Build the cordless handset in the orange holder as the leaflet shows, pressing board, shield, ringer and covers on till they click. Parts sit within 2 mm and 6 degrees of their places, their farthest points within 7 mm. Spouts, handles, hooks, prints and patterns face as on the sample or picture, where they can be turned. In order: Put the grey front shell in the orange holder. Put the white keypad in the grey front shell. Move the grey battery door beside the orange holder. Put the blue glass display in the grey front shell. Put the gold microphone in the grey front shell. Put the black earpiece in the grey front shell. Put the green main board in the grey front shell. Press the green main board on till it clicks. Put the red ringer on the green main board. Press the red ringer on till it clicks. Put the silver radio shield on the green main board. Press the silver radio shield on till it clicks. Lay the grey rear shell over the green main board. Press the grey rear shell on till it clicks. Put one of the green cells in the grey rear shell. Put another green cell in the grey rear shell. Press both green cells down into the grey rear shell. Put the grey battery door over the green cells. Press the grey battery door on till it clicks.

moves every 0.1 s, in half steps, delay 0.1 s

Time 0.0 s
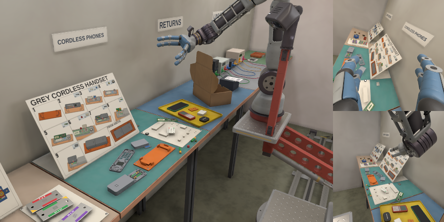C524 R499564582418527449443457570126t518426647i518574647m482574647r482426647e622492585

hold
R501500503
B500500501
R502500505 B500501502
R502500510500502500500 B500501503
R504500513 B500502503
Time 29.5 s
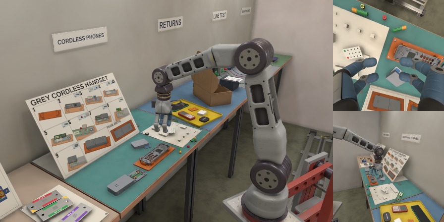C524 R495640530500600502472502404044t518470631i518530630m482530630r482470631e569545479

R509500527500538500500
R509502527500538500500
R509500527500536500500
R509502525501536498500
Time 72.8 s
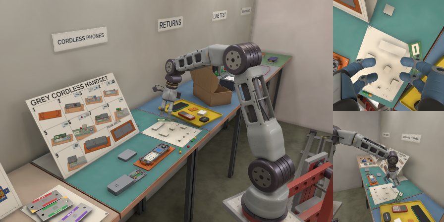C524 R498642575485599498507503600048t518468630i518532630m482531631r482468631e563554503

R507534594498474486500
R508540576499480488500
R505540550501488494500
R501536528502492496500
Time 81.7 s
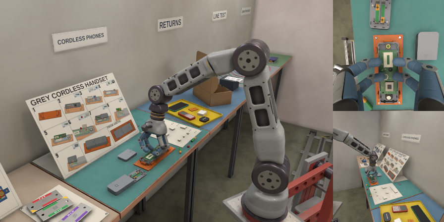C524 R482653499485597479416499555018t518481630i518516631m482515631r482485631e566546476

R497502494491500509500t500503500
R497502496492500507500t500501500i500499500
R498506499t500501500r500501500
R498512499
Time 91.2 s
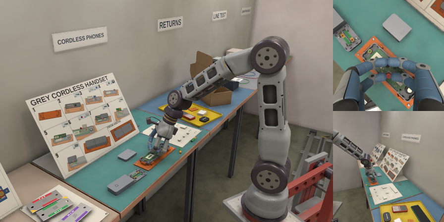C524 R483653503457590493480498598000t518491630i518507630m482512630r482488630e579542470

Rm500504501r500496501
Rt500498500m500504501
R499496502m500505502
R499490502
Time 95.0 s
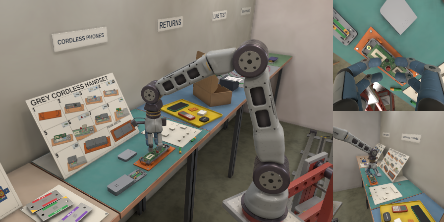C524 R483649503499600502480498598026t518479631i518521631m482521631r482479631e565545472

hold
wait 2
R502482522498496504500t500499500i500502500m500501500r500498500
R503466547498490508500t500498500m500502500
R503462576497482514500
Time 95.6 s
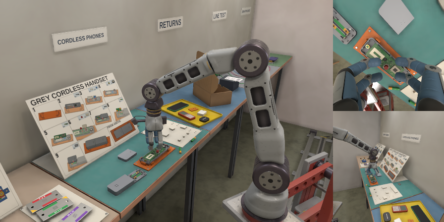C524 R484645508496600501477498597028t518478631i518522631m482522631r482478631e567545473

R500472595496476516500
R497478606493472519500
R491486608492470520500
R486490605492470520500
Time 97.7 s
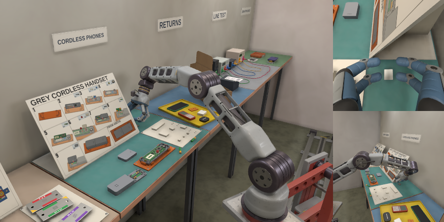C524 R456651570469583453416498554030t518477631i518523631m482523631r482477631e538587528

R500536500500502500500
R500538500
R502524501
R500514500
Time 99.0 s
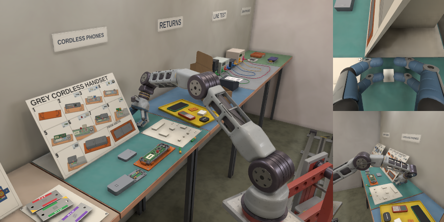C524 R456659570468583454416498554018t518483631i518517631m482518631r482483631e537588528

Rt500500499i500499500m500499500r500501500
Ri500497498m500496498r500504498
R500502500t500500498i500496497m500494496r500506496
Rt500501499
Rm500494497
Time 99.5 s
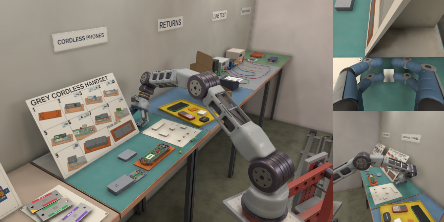C524 R456659570468583454416498554012t518484629i518512629m482518631r482483631e537588528

R503496499r500506497
R508476497
R520452492
R541438478
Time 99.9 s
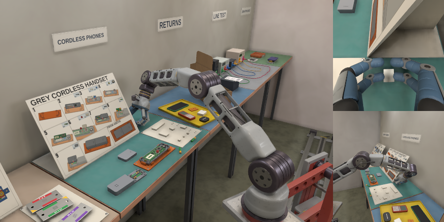C524 R458654569468583454416498554011t518484629i518511628m482518631r482483631e539585527

R561438464
R573450450
R574464439
R569474428
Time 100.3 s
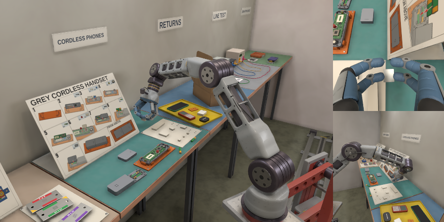C524 R472643559468583454416498555011t518484629i518511628m482518631r482483631e550568517

R560482419499500497500
R551490411
R542494407
R533500402500500500500
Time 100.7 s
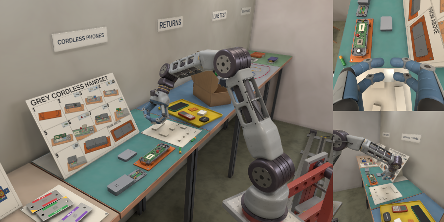C524 R484641541468583454416499555011t518484629i518511628m482518631r482483631e561555502

R525506400
R517512398
R510516402498502499500
R506522411
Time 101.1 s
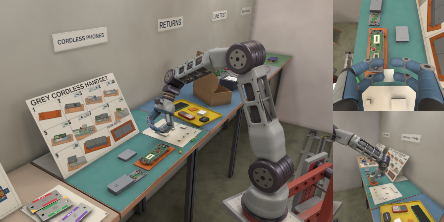C524 R487643519468583454417498555011t518484629i518511628m482518631r482483631e568548488

R503528425
R500530448
R500528470
R499518488
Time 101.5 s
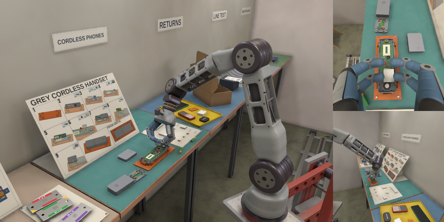C524 R488649508468583454417499556011t518484629i518511628m482518631r482483631e569546484

hold
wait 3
R500506500502500501500
R501510498504502502500
R499514497504502502500
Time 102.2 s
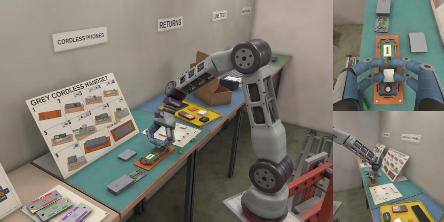C524 R487650507467583454417498556011t518484629i518511628m482518631r482483631e569546484

R500512500
R500508500
R500502500
hold
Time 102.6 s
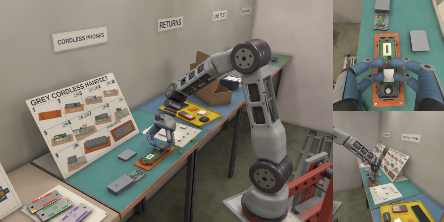C524 R487652507467583455417497556011t518484629i518511628m482518631r482483631e568546484

hold
R500502500t500499500i500501500m500495497r500505497
Rt500497501i500505502m500499499r500501499
Rt500494501i500510502m500503499r500496499
Rt500494501i500510502m500505500r500495500
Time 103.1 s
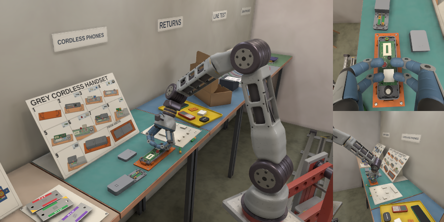C524 R487653507467583455417497556015t518483630i518514629m482518631r482483630e568547484

Rr500494500
Rr500497501
R500494500
R500490500
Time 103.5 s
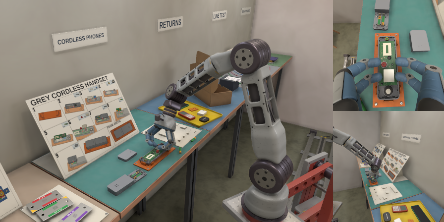C524 R487653507467583455417497556028t518478630i518522630m482522631r482477631e568546484

R500492500
hold
hold
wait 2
R500500500504500497500t500505500i500497500m500497500r500504500
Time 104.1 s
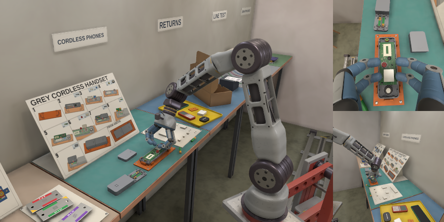C524 R487651507467583455417497556029t518477630i518522630m482522631r482477631e569546484

R498502499507498495500t500507500i500493500m500493500r500507500
R498502499510498494500i500490500m500490500r500505500
R498502499509500491500i500495500m500495500r500505500
R497500496509500491500i500495500m500495500r500505500
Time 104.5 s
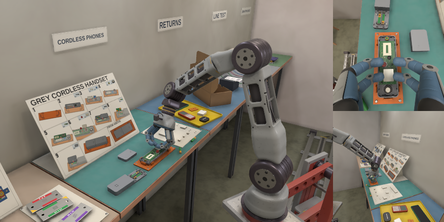C524 R487652507471587460417497556014t518484630i518514630m482515631r482483631e569546482

R497502496509498491500t500502500r500505500
R499502497508498493500t500502500
R500504500507500495500t500499500r500501499
R500506500t500499500i500499500m500498499r500502499
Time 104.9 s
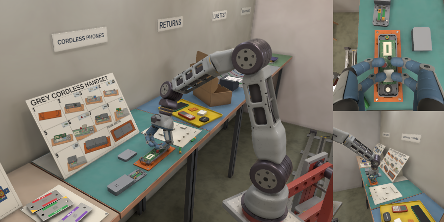C524 R487652507475591466416498555010t518486630i518512630m482512631r482488631e568546481

R500512500501500498500t500501500i500500501m500499500r500501500
R500518500t500501500i500499500r500501500
R500526500t500501500
R501536498500500500500i500499499m500500501
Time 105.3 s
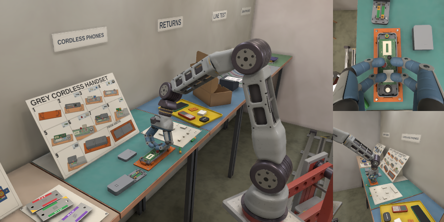C524 R487653507476591467417498555010t518486630i518511631m482511628r482488628e568546481

R501542498
R501540498m500500503
hold
R503536499
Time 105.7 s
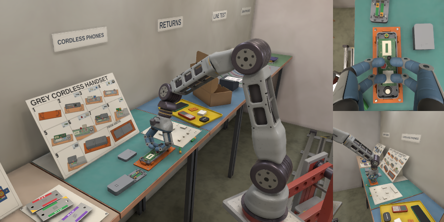C524 R486654507476592469417497555009t518486630i518511630m482511626r482487625e567546480

hold
hold
R503534499
R503522499i500501500m500501505r500500505
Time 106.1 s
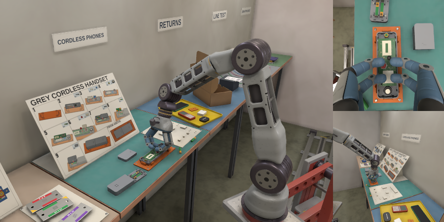C524 R486654507477592469417497555009t518486630i518511630m482511626r482488625e567546480

R503506499t500497500i500505500m500505505r500496505
R502492501t500494500i500509500m500509504r500492504
R502478501t500494500i500509500m500510503r500491503
R500470500i500506501m500509502r500492502
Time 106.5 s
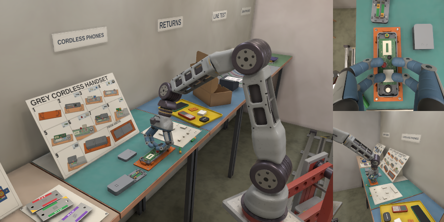C524 R487652507476591467417498555021t518481630i518518630m482518630r482482630e568546480

R500472500m500504501r500496501
R500484500m500501500
Ri500501500
hold
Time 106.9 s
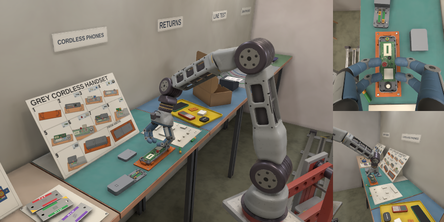C524 R487648507476591466417498555026t518479630i518521631m482521630r482479630e570545479

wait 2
R498486495501490498500t500496500i500503500m500503500r500497500
R494470490503480499500t500493500i500507500m500507500r500494500
R488468485504472497500t500489501i500510500m500510500r500490500
R487476482504466497500t500489504i500512504m500511504r500489504
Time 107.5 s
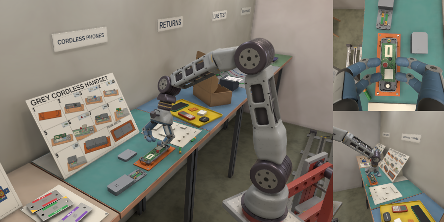C524 R486644505480592466412498547035t518474630i518525631m482525630r482475631e569545478

R486484479505462498500t500490507i500510507m500510507r500490507
R486486479505462498500i500507506r500493506
R486488479505462498500i500503503
R486490479504462500500
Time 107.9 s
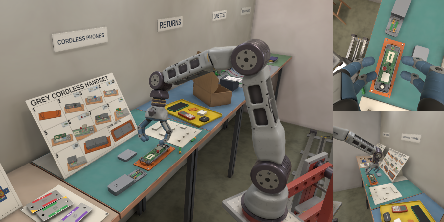C524 R483640501491593465402499521058t518463637i518537637m482536637r482463637e565546478

R487492477504462500500
R486492479504462500500
R486494479504462500500
R487496477506462501500
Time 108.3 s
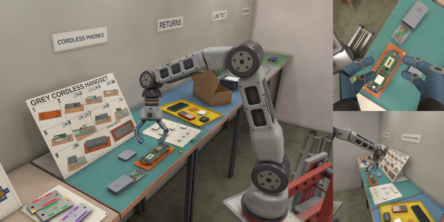C524 R481639496501595468400499493058t518463638i518537637m482537637r482463637e560548477

R487496477506462501500
R487496477506462501500
R488496480505464503500
R489498478504464502500
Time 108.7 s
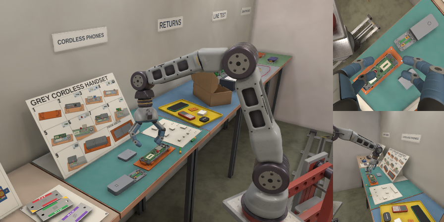C524 R478638491509596474406499466058t518463638i518537637m482537637r482463637e557548475

R487498477504462502500
R486500479505462503500
R489498478505462503500
R489500478505462503500
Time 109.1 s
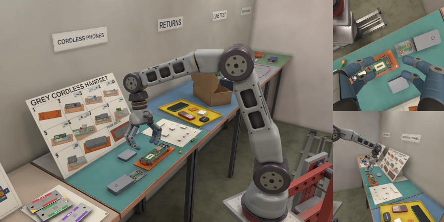C524 R476637487514597481419500441058t518463638i518537637m482537637r482463637e554549473

R487500477503462504500
R487500477503462504500
R489500478504464505500
R489502478504464505500
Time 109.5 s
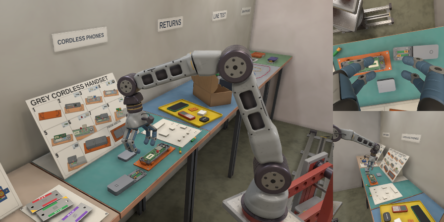C524 R473637482516598488439500421058t518463638i518537637m482537637r482463637e552550470

R489502478502462505500
R489504478502462505500
R489502478502462505500
R486504479502462505500
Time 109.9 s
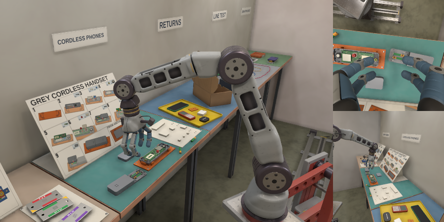C524 R470638478515599494463500407058t518463638i518537637m482537637r482463637e552550467

R487504477502462505500
R489504478502462505500
R490504479502462505500
R489506478499464506500
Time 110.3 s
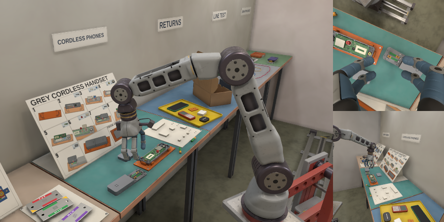C524 R468639473512599500491501400058t518463638i518537637m482537637r482463637e551550465

R489506478499464506500
R489508478499462506500
R490508479500462504500
R489510478500462504500
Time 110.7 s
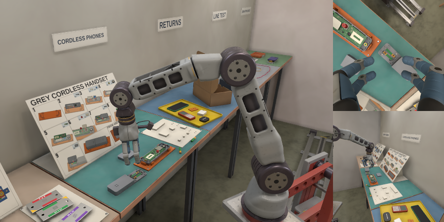C524 R465640469508600503518501402058t518463638i518537637m482537637r482463637e551550463

R488510480497462505500
R488512480497462505500
R490514479497462505500
R489516478497462505500
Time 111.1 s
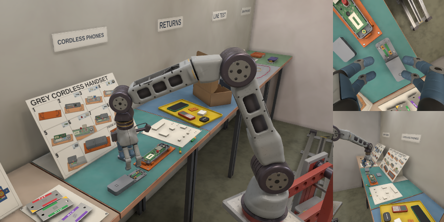C524 R462642464504600504545502411058t518463638i518537637m482537637r482463637e551550461

R490518481497464505500
R488522480497464505500
R490528481495466504500
R491532482496468503500
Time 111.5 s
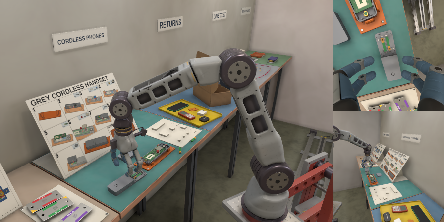C524 R460647460500600502567502426058t518463638i518537637m482537637r482463637e549551460

R493534487498478504500
R497532494499486502500
R499520497
hold
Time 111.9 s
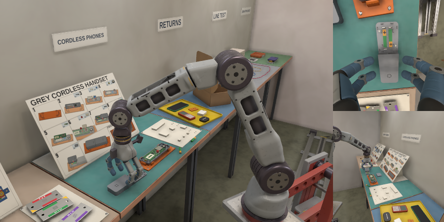C524 R459654458498600501578502437058t518463638i518537637m482537637r482463637e547552460

hold
hold
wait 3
R500514500
R500526500
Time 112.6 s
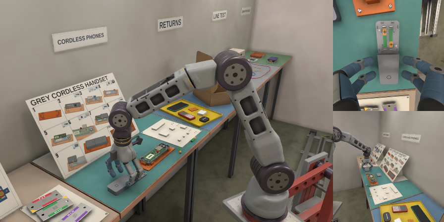C524 R459654457498600501578502437058t518463638i518537637m482537637r482463637e547552460

R500526500
R500516500
R500510500
hold
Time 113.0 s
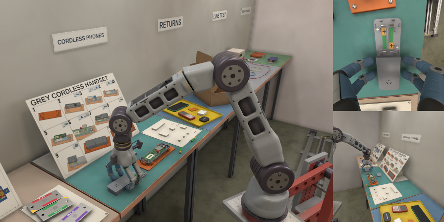C524 R459659457498600501578502437058t518463638i518537637m482537637r482463637e545553460

hold
hold
R499504502t500504495i500497495m500497495r500504495
R500510500t500505493i500495493m500495493r500505493
Ri500495494r500505494
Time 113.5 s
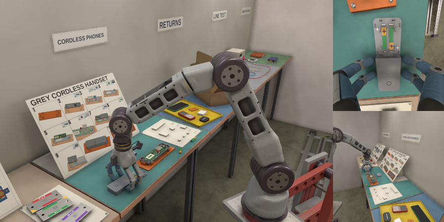C524 R459659458498600501578502437054t518465635i518535635m482535635r482465635e544553460

Rt500502497i500495497m500495497r500504497
R500500500t500501501i500499500m500499500r500501500
Rt500501505i500495500m500495500r500505500
Rt500504504i500491498m500491498r500510498
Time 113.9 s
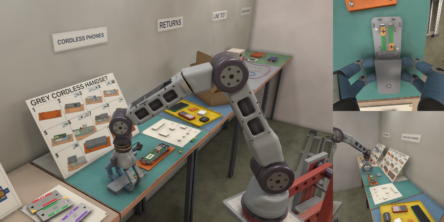C524 R459660457498600501578502437049t518467632i518532631m482532631r482467631e544553459

Rt500506501i500489496m500489496r500512496
Rt500507499i500490497m500490497
R499496502
R502476505500506500500i500491498r500512496
